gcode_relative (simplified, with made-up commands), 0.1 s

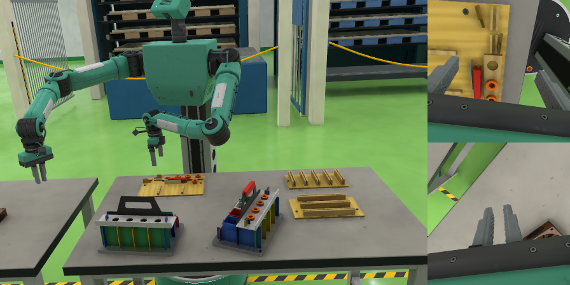R 757 -347 218, -1 -3 -100, 93 -37 0, 15. L 270 -84 118, 0 1 -100, -99 -13 0, 110. Base. Camera 1841 672 815, -90 -27 -34, -27 96 -5

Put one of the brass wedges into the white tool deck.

T2 G91 G1 X-0.8 Y-0.2 Z-7.7 A0.0 B0.0 C0.0 S70.0
